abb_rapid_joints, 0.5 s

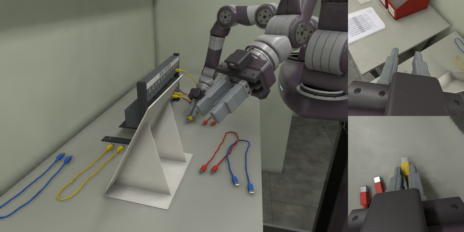R joints 18 72 9 90 -98 -45 15, 491 -164 36, 24 66 -72, 94 -35 -1, 14. L joints 55 -2 23 132 -9 -31 4, 320 525 364, 55 64 -53, 76 -65 -1, 29. Torso joints 790. Base. Camera 263 987 563, 24 -88 -41, -97 -26 -1
T_ROB_R: MoveAbsJ [17.9,71.6,8.5,89.8,-97.9,-44.8,14.8], vmax, fine, tool0;
T_ROB_R: g_MoveTo 13.6;
T_ROB_L: MoveAbsJ [55.0,-2.4,23.0,132.4,-9.0,-31.1,4.3], vmax, fine, tool0;
T_ROB_L: g_MoveTo 28.7;
Set_torso [790.4];
Set_base [0.0,0.0,0.0];

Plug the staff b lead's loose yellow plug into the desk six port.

T_ROB_R: MoveAbsJ [17.8,63.0,8.0,96.3,-100.4,-45.2,18.6], vmax, fine, tool0;
T_ROB_R: g_MoveTo 0.3;
T_ROB_L: MoveAbsJ [54.9,-2.4,23.0,132.3,-9.0,-31.1,4.3], vmax, fine, tool0;
Set_base [0.2,0.0,0.0];
